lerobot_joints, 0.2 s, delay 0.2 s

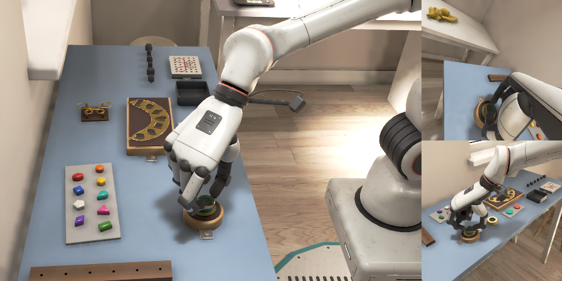R joints -6 -7 121 25 50 -81, 517 155 40, 1 0 -100, 64 77 0, 13, tips 24 41 155, 25 89 156, 9 61 91, -14 58 81, -31 59 73. Torso joints 292. Base. Camera 596 865 684, -9 -81 -57, -100 6 8
{"j1.pos": -5.8, "j2.pos": -6.6, "j3.pos": 121.5, "j4.pos": 24.9, "j5.pos": 50.0, "j6.pos": -80.8, "grip.pos": 10, "thumb_x.pos": 24.2, "thumb_y.pos": 40.7, "thumb_z.pos": 154.7, "index_x.pos": 24.9, "index_y.pos": 88.9, "index_z.pos": 156.5, "middle_x.pos": 9.2, "middle_y.pos": 61.4, "middle_z.pos": 91.2, "ring_x.pos": -14.2, "ring_y.pos": 58.2, "ring_z.pos": 81.1, "little_x.pos": -30.7, "little_y.pos": 58.6, "little_z.pos": 73.4, "t1.pos": 292.1, "forward.pos": 0.0, "left.pos": 0.0, "turn_left.pos": 0.0}

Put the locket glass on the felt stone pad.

{"j1.pos": -5.8, "j2.pos": -7.5, "j3.pos": 120.1, "j4.pos": 22.7, "j5.pos": 52.3, "j6.pos": -79.4, "grip.pos": 0, "thumb_x.pos": 24.8, "thumb_y.pos": 46.5, "thumb_z.pos": 152.5, "index_x.pos": 25.8, "index_y.pos": 83.4, "index_z.pos": 153.9, "middle_x.pos": 9.2, "middle_y.pos": 63.4, "middle_z.pos": 89.7, "ring_x.pos": -14.6, "ring_y.pos": 60.8, "ring_z.pos": 79.3, "little_x.pos": -30.4, "little_y.pos": 59.0, "little_z.pos": 72.3, "t1.pos": 292.1, "forward.pos": 0.1, "left.pos": -0.1, "turn_left.pos": 0.0}
